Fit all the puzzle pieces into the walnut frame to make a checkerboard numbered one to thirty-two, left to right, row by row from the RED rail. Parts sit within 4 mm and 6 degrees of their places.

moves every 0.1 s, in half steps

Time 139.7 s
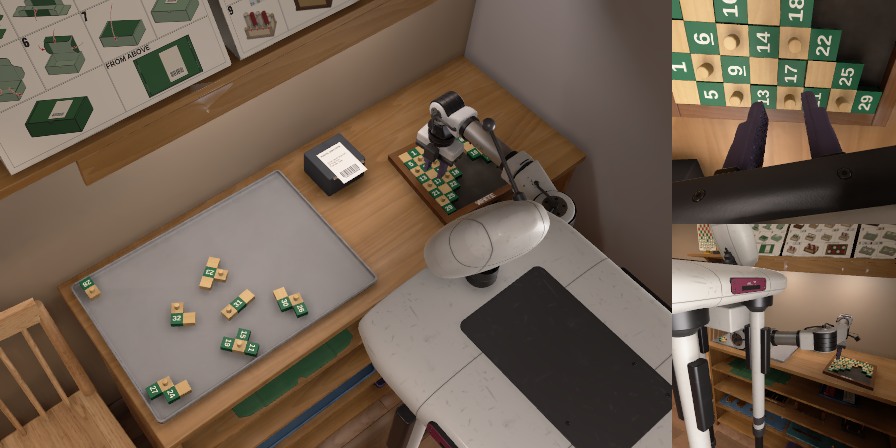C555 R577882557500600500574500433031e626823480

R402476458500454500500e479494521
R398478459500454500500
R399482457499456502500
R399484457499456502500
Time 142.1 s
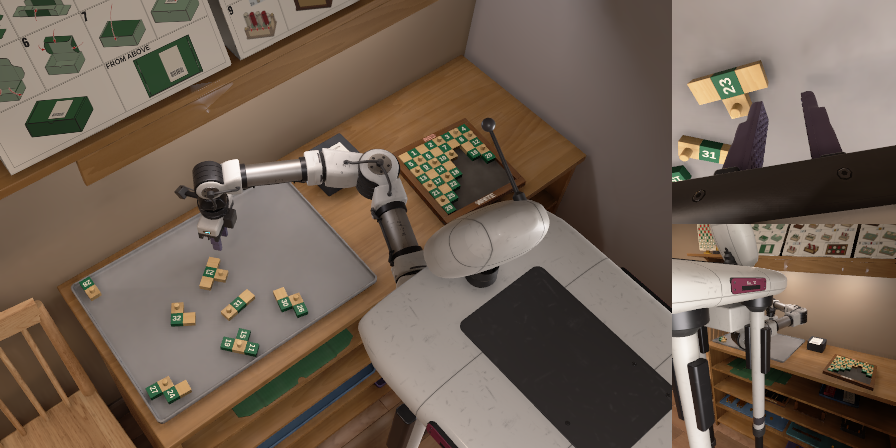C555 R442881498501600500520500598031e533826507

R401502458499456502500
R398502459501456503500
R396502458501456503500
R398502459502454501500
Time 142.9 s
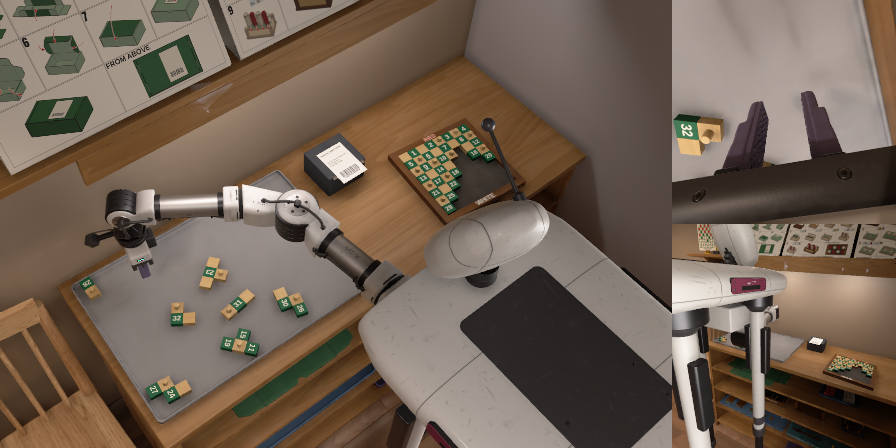C555 R400883480501600499455501589031e490829481

R444510479501468503500
R464512488502478501500
R481514494502488501500
R492508499
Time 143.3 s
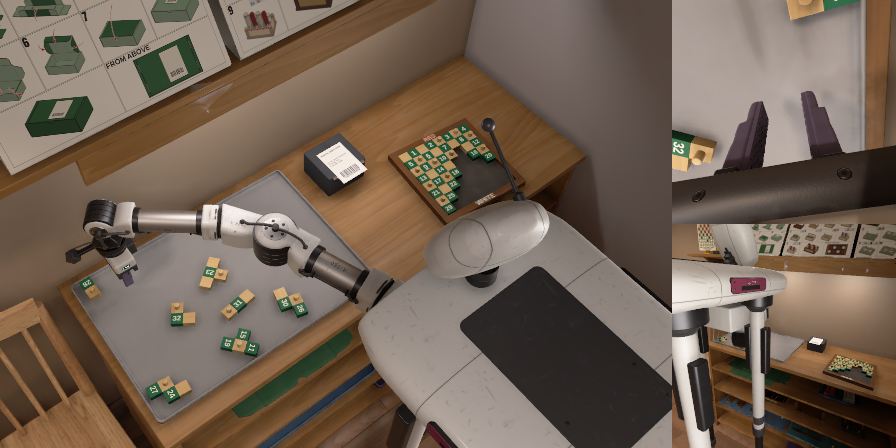C555 R391885476501600500439500580031e482831469

R497502501
hold
hold
B502503500
B505510500
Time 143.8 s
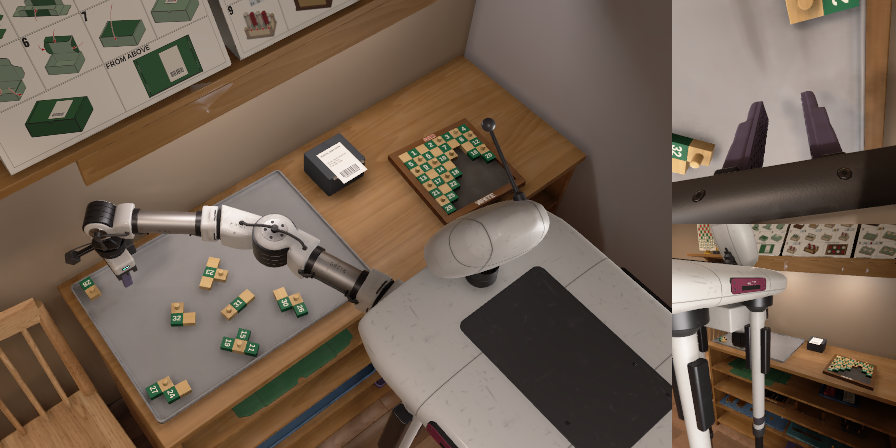C555 R391885476500600500439500579031e481832469

B510519500
B514527500
B516531500
B516530500
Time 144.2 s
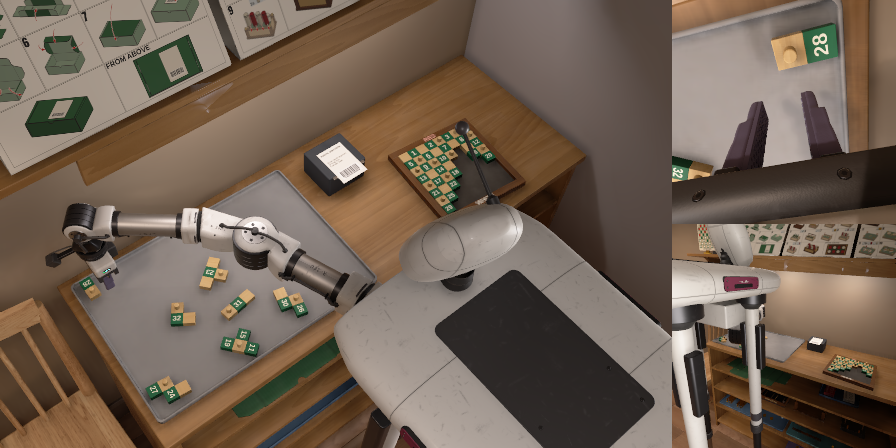C555 R379885474500600500439500580031e470832467

B513524500
B508515500
hold
hold
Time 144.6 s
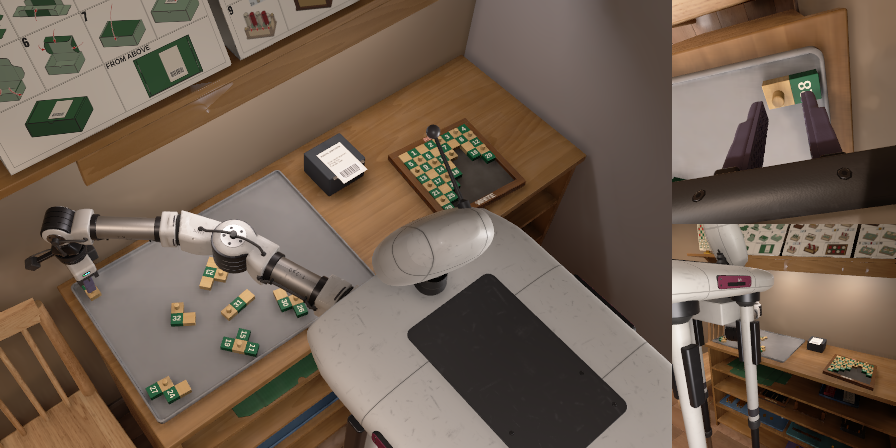C555 R371886472500600500439500580031e461832465

hold
hold
hold
hold
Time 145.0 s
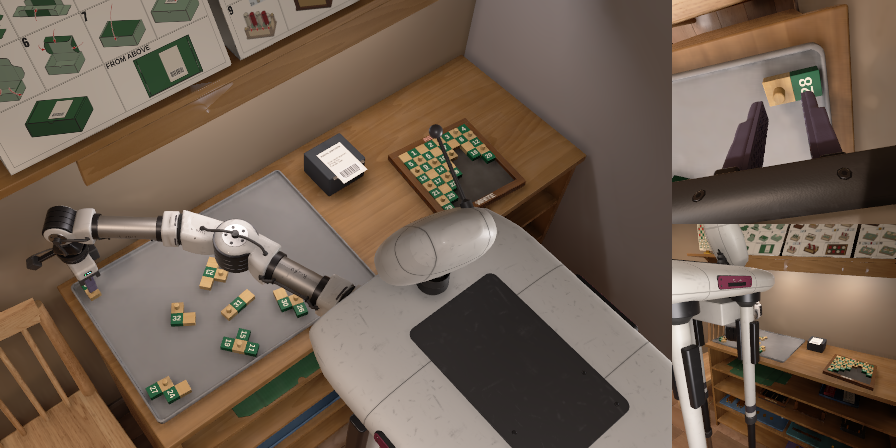C555 R371885472500600500439500580031e462832465

hold
R502514496
R506528492
R505532494
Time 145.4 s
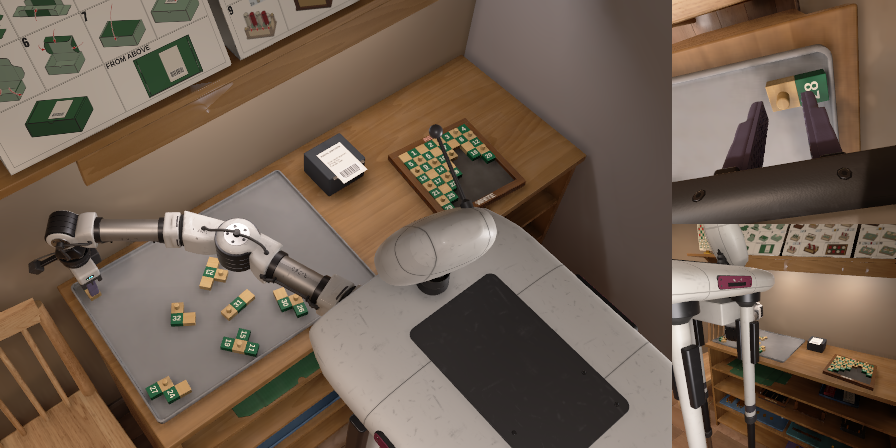C555 R372888471500600500439500580031e463833467

R501526498
R500516500
R500506500
hold
R500500500500500500469
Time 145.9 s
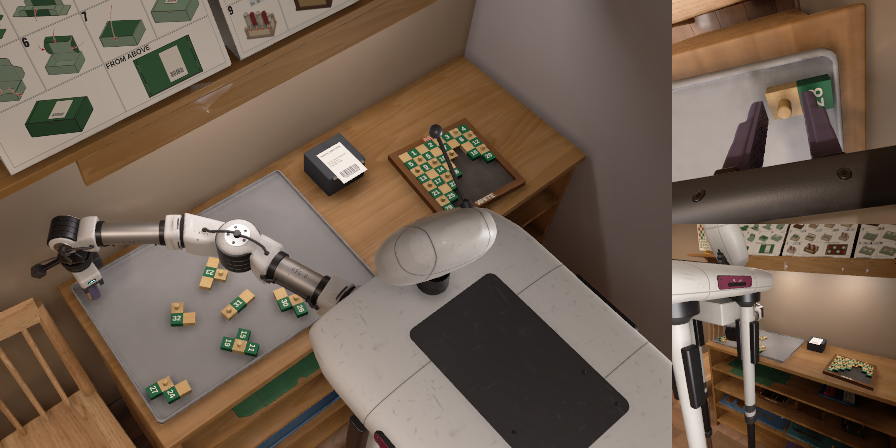C555 R372892471500600500439500580031e463835467

hold
hold
hold
hold
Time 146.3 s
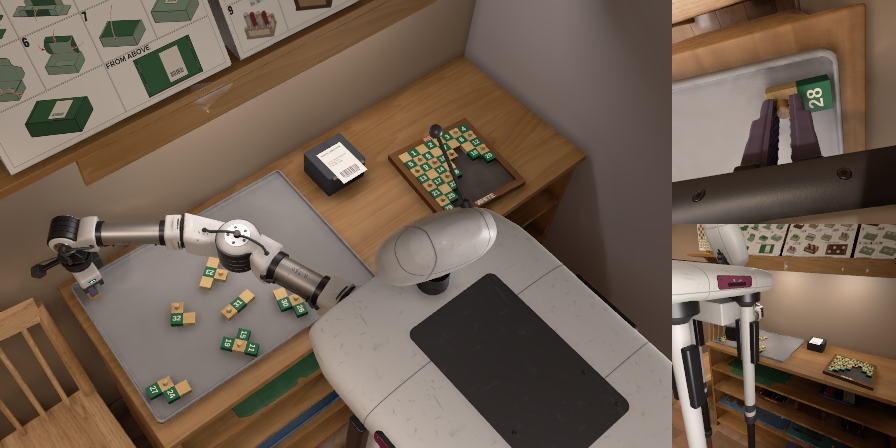C555 R372892471500600500439500580011e463835467

hold
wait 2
R500482500
R500464500
R504456502500502500500
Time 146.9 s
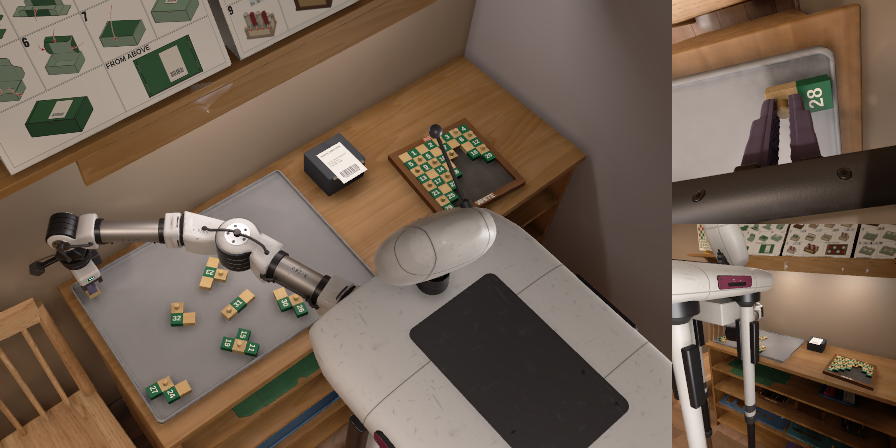C555 R372888471500600500439500580010e463833467

R509460504500504500500
R527466512500514500500
R553472519498524499500
R576478530498532499500
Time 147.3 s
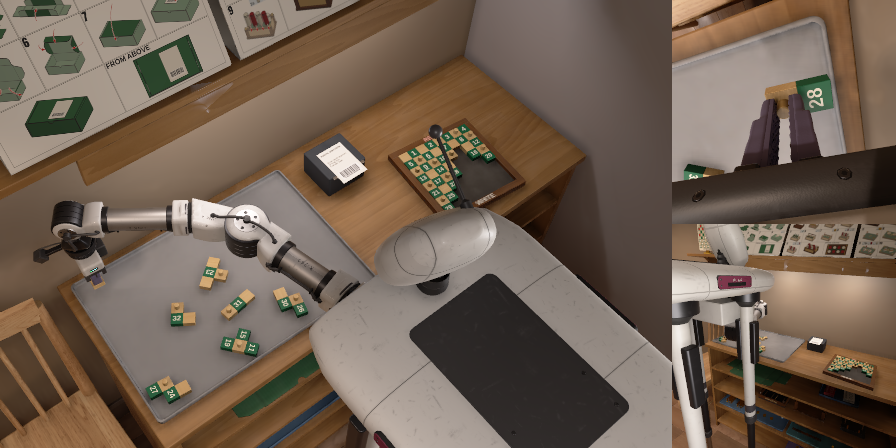C555 R376881473500600501446500584010e469828475

R596482536498538499500
R608488542498542499500
R614492545498544499500
R616494545499542497500
